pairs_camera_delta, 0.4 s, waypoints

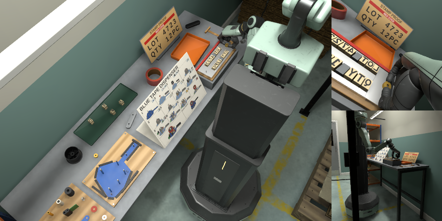R 367 -390 1778, 2 50 87, -81 -50 31, 5, tips 22 38 127, 24 73 129, 8 52 85, -13 49 75. Base. Camera 2296, -2 -50 -87

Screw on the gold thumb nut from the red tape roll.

position x=+1 y=+2 z=-1 rotation rx=+1.1 ry=+16.3 rz=+27.9 grip=-1 thumb thumb_x=+0 thumb_y=-1 thumb_z=+0 index index_x=+0 index_y=+0 index_z=+0 middle middle_x=+0 middle_y=+0 middle_z=+0 ring ring_x=+0 ring_y=+0 ring_z=+0 | base forward=+0 left=+0 turn_left=+0.0
